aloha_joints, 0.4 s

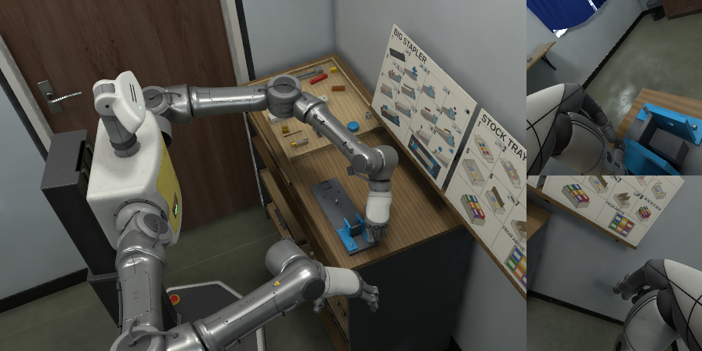R joints 48 104 -39 111 -91 59 -150, 532 -422 253, 0 0 -100, 100 -1 0, 104, tips 9 -10 133, 25 112 135, 7 113 135, -11 113 131. L joints 84 22 -80 65 120 -56 -57, 672 -93 41, -1 -1 -100, 25 97 -1, 2, tips 18 -38 123, 19 -65 124, 7 -48 73, -11 -44 65. Torso joints 714. Base. Camera 442 -1109 1428, -3 69 -72, 99 -9 -13
[1.459, 0.376, -1.403, 1.135, 2.100, -0.985, -0.995, 0.02, 0.018, -0.038, 0.123, 0.019, -0.065, 0.124, 0.007, -0.048, 0.073, -0.011, -0.044, 0.065, 0.830, 1.814, -0.681, 1.946, -1.590, 1.021, -2.611, 1.00, 0.009, -0.010, 0.133, 0.025, 0.112, 0.135, 0.007, 0.113, 0.135, -0.011, 0.113, 0.131, 0.714, 0.000, 0.000, 0.000]

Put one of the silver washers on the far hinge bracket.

[1.447, 0.370, -1.403, 1.130, 2.093, -0.980, -1.002, 0.00, 0.017, -0.042, 0.121, 0.019, -0.061, 0.122, 0.007, -0.048, 0.073, -0.011, -0.045, 0.065, 0.830, 1.815, -0.681, 1.946, -1.589, 1.021, -2.611, 1.00, 0.009, -0.010, 0.133, 0.025, 0.112, 0.135, 0.007, 0.113, 0.135, -0.011, 0.113, 0.131, 0.714, 0.000, 0.000, 0.000]
